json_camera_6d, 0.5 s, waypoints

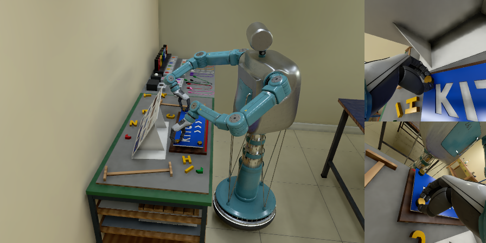R 13 -93 1985, 1 87 49, 86 24 -44, 16, tips 14 32 123, 24 63 125, 6 63 125. L -26 106 1651, -5 87 49, 91 -16 38, 19, tips 15 -31 124, 24 -64 125, 7 -65 125. Base. Camera 1820, 2 -86 -50
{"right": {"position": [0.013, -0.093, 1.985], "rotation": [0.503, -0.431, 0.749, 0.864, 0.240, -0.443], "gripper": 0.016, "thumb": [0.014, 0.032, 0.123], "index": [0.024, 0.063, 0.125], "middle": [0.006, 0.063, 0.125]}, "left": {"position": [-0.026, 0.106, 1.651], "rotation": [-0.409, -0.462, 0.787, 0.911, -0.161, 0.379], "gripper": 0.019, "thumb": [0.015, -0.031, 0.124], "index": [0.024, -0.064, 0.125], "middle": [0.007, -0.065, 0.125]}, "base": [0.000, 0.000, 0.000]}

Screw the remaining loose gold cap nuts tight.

{"right": {"position": [0.012, -0.088, 1.986], "rotation": [0.404, -0.453, 0.795, 0.915, 0.187, -0.358], "gripper": 0.023, "thumb": [0.013, 0.028, 0.124], "index": [0.024, 0.067, 0.125], "middle": [0.006, 0.066, 0.124]}, "left": {"position": [-0.027, 0.106, 1.652], "rotation": [-0.713, -0.368, 0.598, 0.700, -0.318, 0.639], "gripper": 0.026, "thumb": [0.015, -0.026, 0.124], "index": [0.024, -0.069, 0.125], "middle": [0.007, -0.068, 0.125]}, "base": [0.000, 0.000, 0.000]}
